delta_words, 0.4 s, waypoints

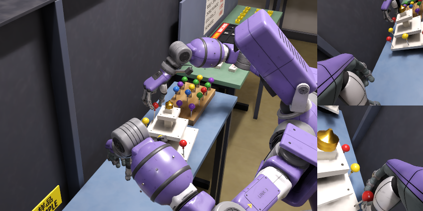R -1 840 1268, 0 100 0, -92 0 -40, 19, tips 16 29 124, 24 62 125, 7 63 124, -10 43 56. L -84 764 824, 0 100 0, 40 0 -91, 42, tips 15 -18 124, 24 -75 126, 6 -75 126, -10 -41 66. Camera 980, 1 55 83, 100 -2 0

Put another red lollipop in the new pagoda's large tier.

R down 6 close 15t502509498i499494498m500498499r500499500 L right 0 open 1t500500500i500500500m500500500r500500500
